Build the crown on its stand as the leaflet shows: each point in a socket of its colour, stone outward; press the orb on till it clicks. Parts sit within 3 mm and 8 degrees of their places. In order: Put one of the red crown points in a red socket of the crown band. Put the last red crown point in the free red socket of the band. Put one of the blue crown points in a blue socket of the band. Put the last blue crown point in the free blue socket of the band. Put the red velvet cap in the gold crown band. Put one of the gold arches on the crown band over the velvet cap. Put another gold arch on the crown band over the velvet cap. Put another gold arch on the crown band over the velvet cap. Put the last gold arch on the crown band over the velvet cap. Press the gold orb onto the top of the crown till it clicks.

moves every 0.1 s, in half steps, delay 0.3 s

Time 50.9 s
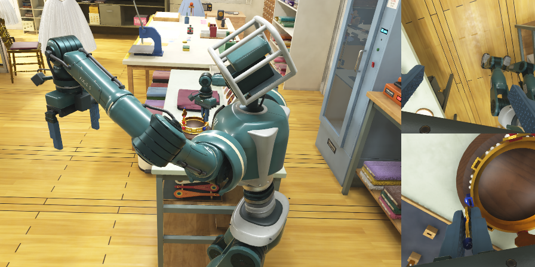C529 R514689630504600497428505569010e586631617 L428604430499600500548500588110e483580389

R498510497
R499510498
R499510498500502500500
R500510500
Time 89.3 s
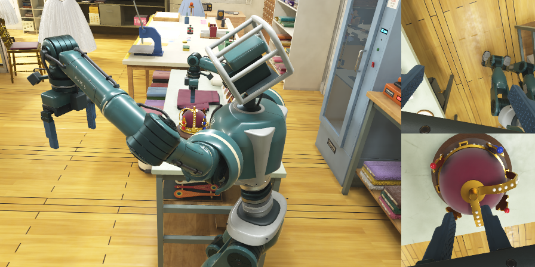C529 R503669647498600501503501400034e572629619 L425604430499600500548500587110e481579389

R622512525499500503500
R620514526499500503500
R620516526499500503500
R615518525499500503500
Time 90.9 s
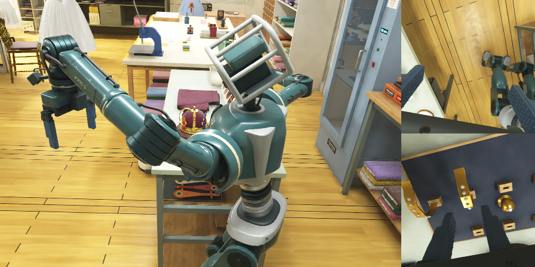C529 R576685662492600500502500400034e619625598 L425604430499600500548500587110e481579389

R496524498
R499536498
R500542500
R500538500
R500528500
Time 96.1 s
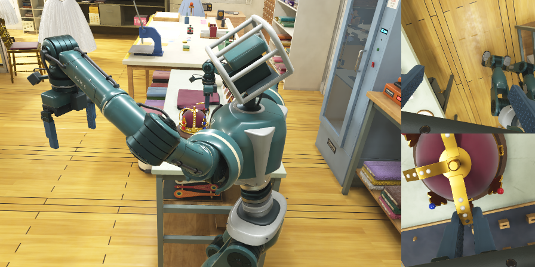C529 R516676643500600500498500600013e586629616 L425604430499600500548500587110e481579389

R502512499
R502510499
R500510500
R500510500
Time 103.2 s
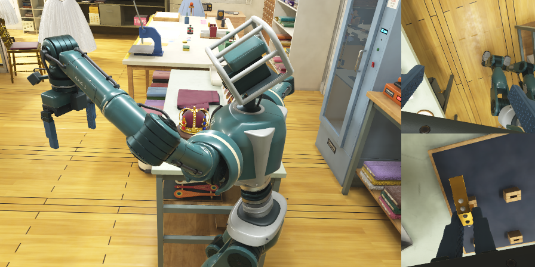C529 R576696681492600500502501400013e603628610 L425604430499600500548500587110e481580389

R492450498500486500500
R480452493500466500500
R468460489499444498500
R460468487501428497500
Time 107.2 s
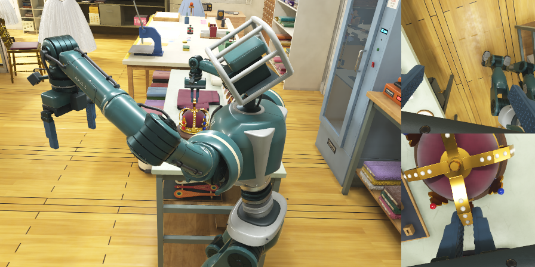C529 R500676658500600500400500497013e563632619 L425604430499600500548500587110e481579389

R500502500
R500506500
R500510500
R500512500
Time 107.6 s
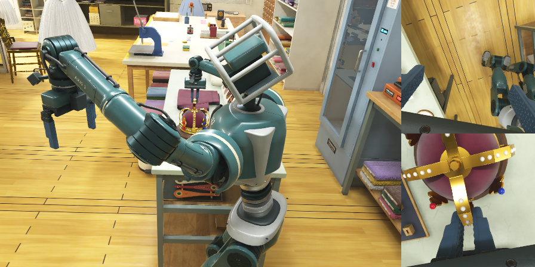C529 R500676659501600500400501497013e563632619 L425604430499600500548500587110e481579389

R503512501
R503510501
R500510500
R500510500
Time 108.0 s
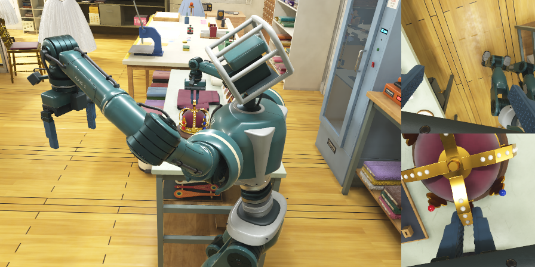C529 R500678659501600500400501497013e563633619 L425604430499600500548500587110e481579389

R500510500
R500510500
R500510500
R500512500
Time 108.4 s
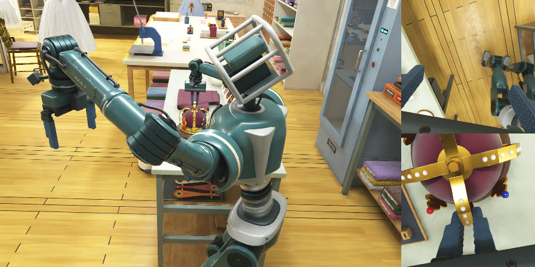C529 R500680659501600500400501497013e563634619 L425604430499600500548500587110e481579389

R500512500
R500510500
R500510500
R500510500
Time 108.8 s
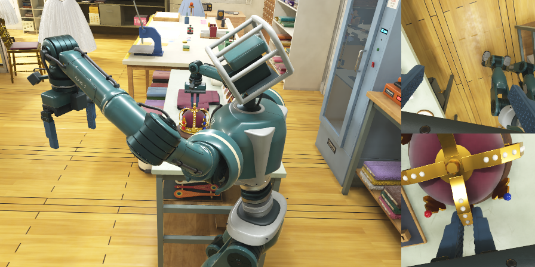C529 R500683659501600500400501497013e563634619 L425604430499600500548500587110e481579389

R500508500
hold
hold
hold
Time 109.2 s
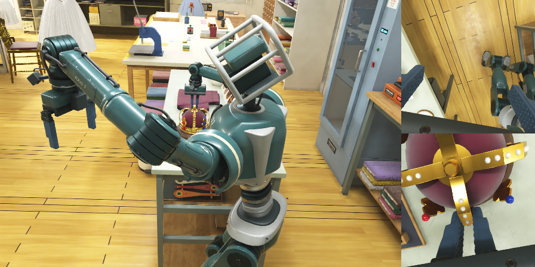C529 R500685659500600500400500497013e563635619 L425604430499600500548500587110e481579389

R500504500499500498537
hold
hold
hold
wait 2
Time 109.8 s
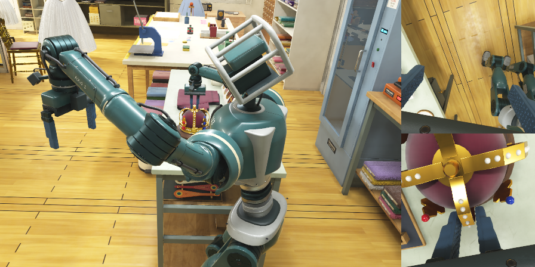C529 R500685659501600500400501497025e563635619 L425604430499600500548500587110e481579389

hold
hold
R500492500
R500478500
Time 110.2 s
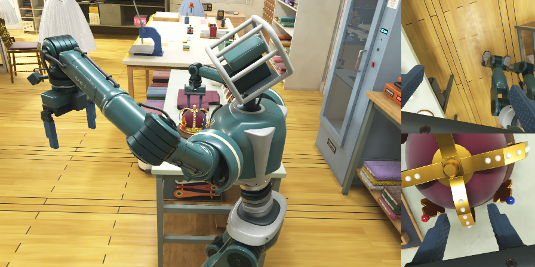C529 R500685659501600500400501497050e563635619 L425604430499600500548500587110e481579389

R500460500
R500446500
R511444498500506500500
R531452493500518500500
R557474487500534500500
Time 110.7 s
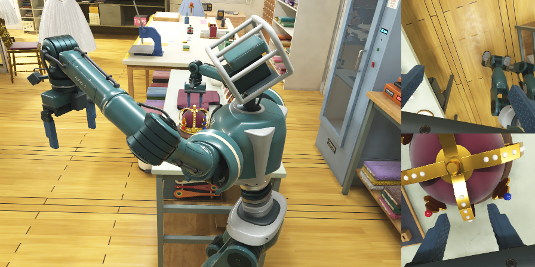C529 R500681659501600500400501497050e563634619 L425604430499600500548500587110e481579389

R581500480500548500500
R597520475500558500500
R603530473498562501500
R606538474498564501500
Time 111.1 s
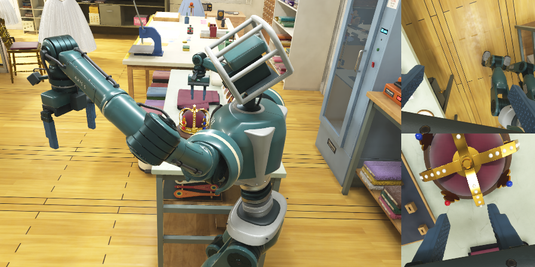C529 R509671657501600500401501515050e574632619 L425604430499600500548500587110e481579389

R607542473500564500500
R603542473500562500500e598476458
R600544475498560501500e586478453
R592546478498556501500e572480452
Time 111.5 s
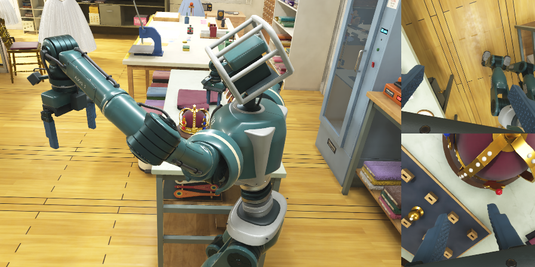C529 R528677652500600500415500553050e592630614 L425604430499600500548500587110e481579389

R585546479498552501500e563480453
R575548481499544498500
R556546485500534500500
R536544490500522500500
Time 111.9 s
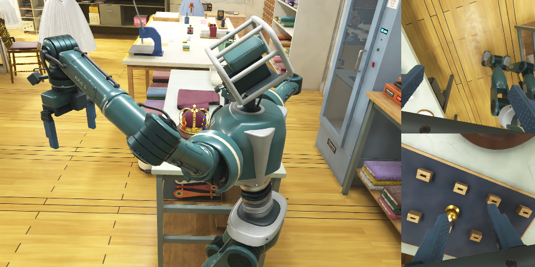C529 R549686647500600500446500584050e611625604 L425604430499600500548500587110e481580389

R519536496500512500500
R509524499
R503510501
hold
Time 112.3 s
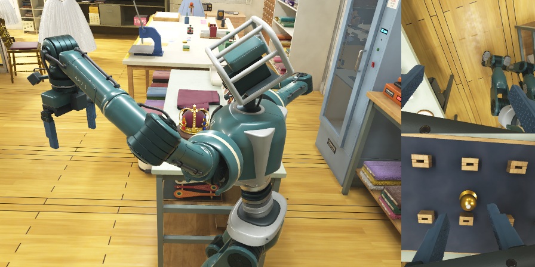C529 R562697643500600500471500596050e619621598 L425604430499600500548500587110e481580389

hold
R497510502
R492524502
R494538501
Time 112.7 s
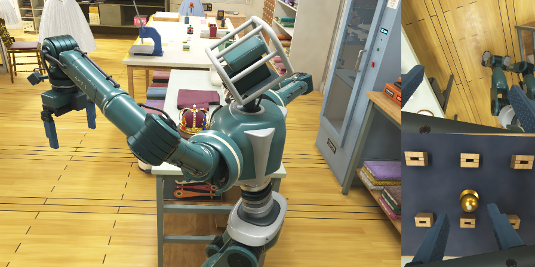C529 R563700643500600500472500596050e619621598 L425604430499600500548500587110e481580389

R498542501
R500538500
R500528500
R499516498
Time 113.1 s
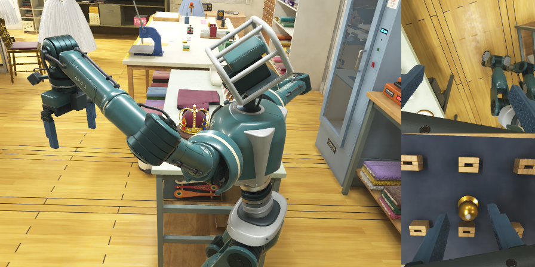C529 R562707643500600500472500596050e616622600 L425604430499600500548500587110e481580389

hold
R500500500
hold
hold
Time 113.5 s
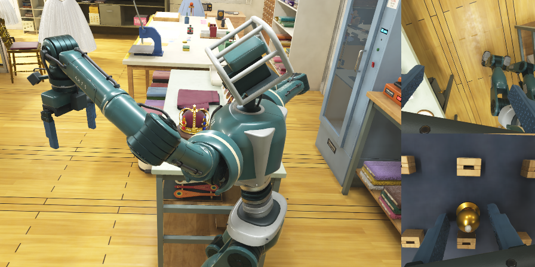C529 R562711643500600500472500596050e615623601 L425604430499600500548500587110e481580389

hold
R500500500500500500460
R500500500500500500460
R500500500499500498460
R500500500499500498460
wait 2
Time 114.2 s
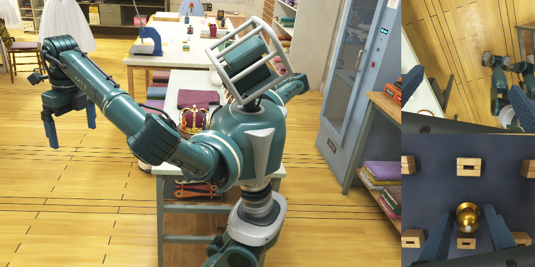C529 R562711643500600500472500596037e615623601 L425604430499600500548500587110e481580389

R500490500
R500476500
R498458501
R497444499500498500500
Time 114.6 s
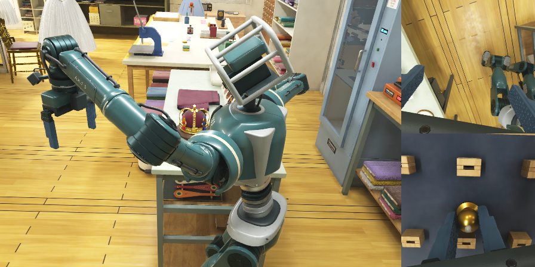C529 R562710643501600500472501596026e615623601 L425604430499600500548500587110e481580389

R484430500500496500500
R465418500500492500500
R443414499500486500500
R425418498500480500500
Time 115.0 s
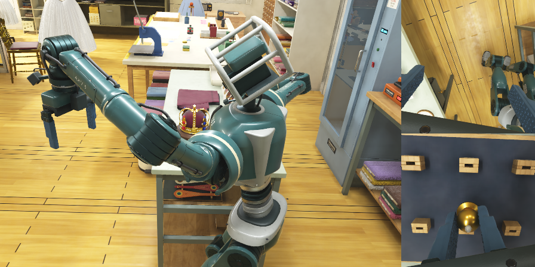C529 R561698643500600500471500596026e617622599 L425604430499600500548500587110e481580389

R408426499500476500500
R398436500500474500500
R391444500500474500500
R386446500500474500500
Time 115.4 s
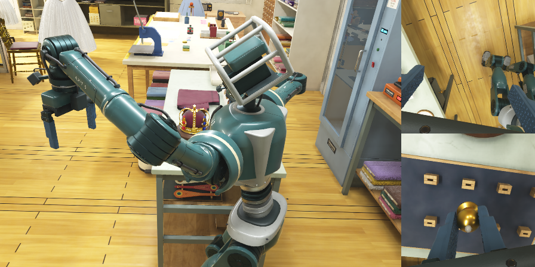C529 R545681643500600500458500591026e610625605 L425604430499600500548501587110e481580389

R388452499500472500500e393518543
R390460498500472500500e392506534
R397472499500474500500
R408484499500478500500
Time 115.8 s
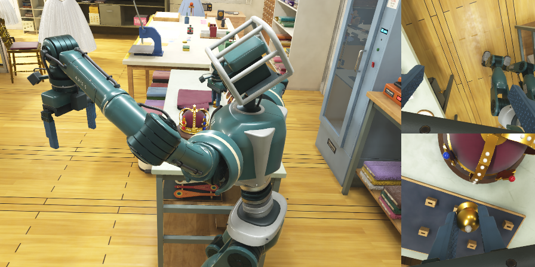C529 R521669643500600499441501580026e589630616 L425604430499600500548501587110e481579389

R433502501501484502500
R465518500501492502500
R488522500
R497512499500498500500
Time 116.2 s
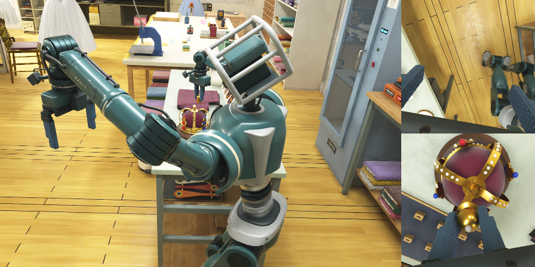C529 R502665643501600499428501570026e570631619 L425604430499600500548500587110e481579389

hold
R500500500
hold
R500502500
